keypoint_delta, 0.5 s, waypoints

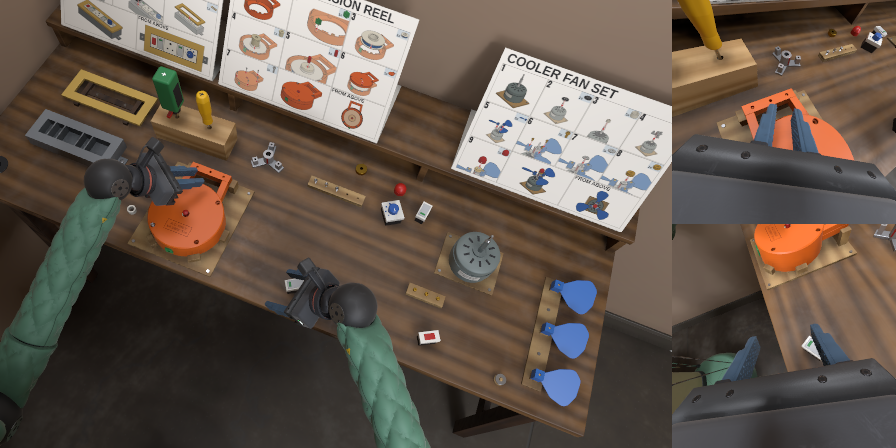R -16 1100 358, -63 69 36, 51 1 86, 72. L -224 1100 617, 66 62 43, 55 0 -84, 22. Base. Camera 1201, 8 90 42, 100 -9 0

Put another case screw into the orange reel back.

R501500500503500503498500496 L688499529507503466521503473 B500500500
